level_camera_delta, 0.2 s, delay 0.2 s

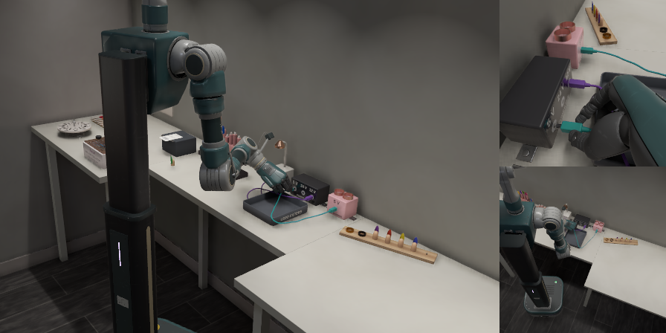R 175 781 1678, 50 80 33, 56 -2 -83, 3, tips 16 33 124, 16 57 126, 6 45 66, -10 42 58, -22 41 53. Base. Camera 823, 2 38 92, 100 -4 0

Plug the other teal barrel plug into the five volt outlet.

R503501503500500500497t502504499i500495499m500500500r500500500l500500500 B500500500
